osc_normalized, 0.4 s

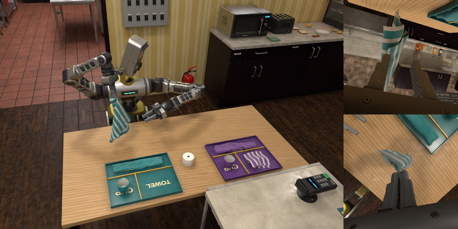R 399 -126 377, 23 15 -96, 84 -52 13, 2. L 402 46 187, 18 -94 -29, 98 19 0, 34. Base. Camera 1707 -229 1178, -77 26 -58, 29 95 4

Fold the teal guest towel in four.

[-0.002, 0.002, 0.000, 0.000, 0.001, -0.266, 0.95, -0.003, -0.132, 0.043, 0.007, 0.007, 0.096, 0.38, 0.000, 0.000, 0.000]
